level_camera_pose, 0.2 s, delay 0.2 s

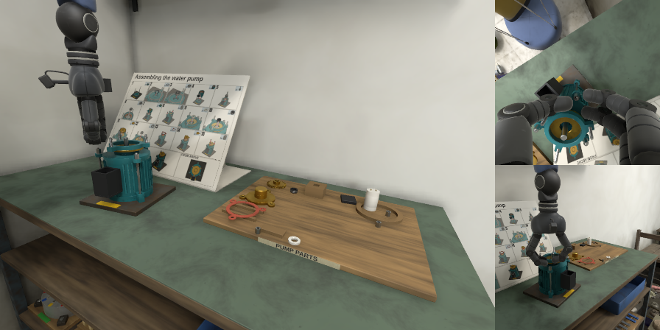R -371 150 603, 0 100 0, -49 0 87, 14, tips 0 -19 158, 15 17 160, -15 17 160. Base. Camera 303, 1 30 95, 100 -4 0
R407538401500600500451500587014t500500500i500500500m500500500 B500500500

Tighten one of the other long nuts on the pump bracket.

R407538400500600500446500584013
